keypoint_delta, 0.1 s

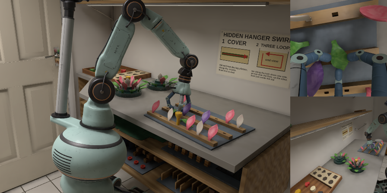R 168 470 1185, -18 97 -13, 1 13 99, 38, tips 0 -26 132, 25 15 133, -23 13 132. Base. Camera 499, 1 32 95, 100 -2 0

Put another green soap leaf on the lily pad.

R500490500500502515500498485t500503498i495496497m503499498 B500500500
